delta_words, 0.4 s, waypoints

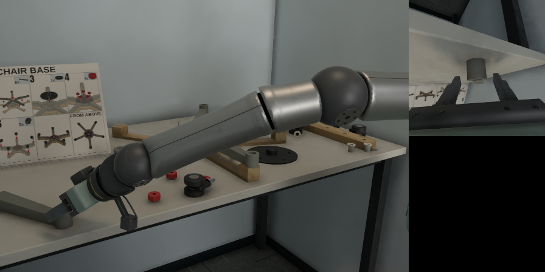R -284 386 728, -74 57 35, -43 0 -90, 60. Camera 427, 0 30 95, 100 -1 0

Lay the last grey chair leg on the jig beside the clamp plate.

R left 4 down 16 away 2 tipaway 0
